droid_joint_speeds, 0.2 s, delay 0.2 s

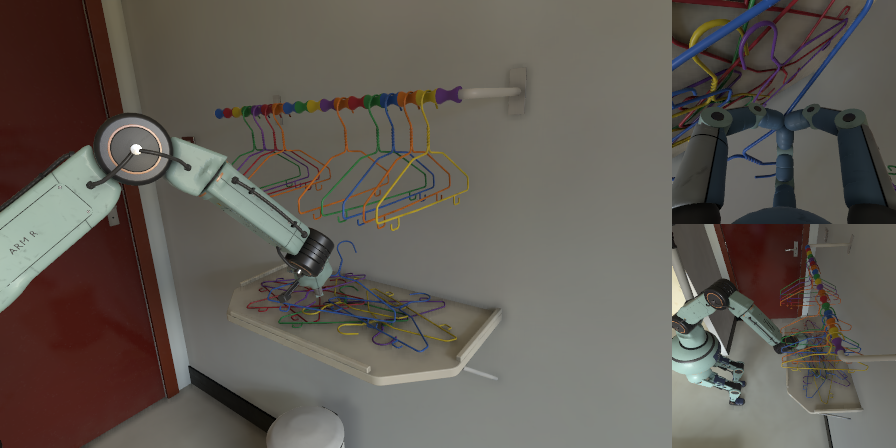R joints 21 39 88 83 53 -139, 652 -59 94, 60 58 -55, 21 54 81, 1, tips 0 -9 133, 6 6 133, -7 5 133. Torso joints 247. Base. Camera -37 -719 490, 74 61 -27, 62 -78 -7

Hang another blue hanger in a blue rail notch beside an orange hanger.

[0.17, -0.53, 0.48, -0.53, 0.10, 0.09, 1.00, 0.000, 0.005, -0.002, -0.005, 0.000, -0.005, 0.005, -0.006, -0.005, 0.000, 0.000, 0.000, 0.00]
